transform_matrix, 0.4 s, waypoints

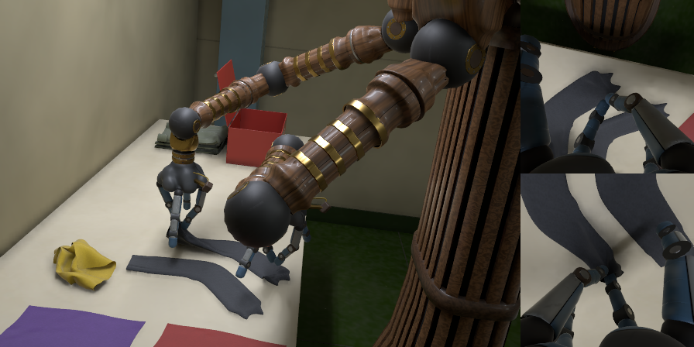R 624 -79 69, 0 0 -100, 100 7 0, 0, tips 0 -11 181, 116 0 177, 0 6 182, -116 0 177. L 351 37 64, 0 0 -100, -83 56 0, 0, tips 0 9 179, 136 0 165, 0 -8 179, -135 0 166. Base. Camera 330 1268 739, 6 -94 -35, -99 -10 9
right matrix: -0.070 0.998 -0.002 0.624 0.998 0.070 -0.002 -0.079 -0.002 -0.002 -1.000 0.069; gripper: 0.000; thumb: 0.000 -0.011 0.181; index: 0.116 0.000 0.177; middle: 0.000 0.006 0.182; ring: -0.116 0.000 0.177
left matrix: -0.556 -0.831 0.000 0.351 -0.831 0.556 -0.001 0.037 0.001 0.000 -1.000 0.064; gripper: 0.000; thumb: 0.000 0.009 0.179; index: 0.136 0.000 0.165; middle: 0.000 -0.008 0.179; ring: -0.135 0.000 0.166
base: 0.000 0.000 0.000

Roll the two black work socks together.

right matrix: -0.070 0.998 -0.002 0.625 0.998 0.070 -0.001 -0.080 -0.001 -0.002 -1.000 0.069; thumb: 0.000 0.017 0.163; middle: 0.000 -0.033 0.156; ring: -0.115 0.000 0.177
left matrix: -0.556 -0.831 0.000 0.363 -0.832 0.556 0.000 0.008 0.000 0.000 -1.000 0.040; gripper: 0.048; thumb: 0.000 0.035 0.178; index: 0.146 0.000 0.157; middle: 0.000 -0.034 0.179; ring: -0.146 0.000 0.157
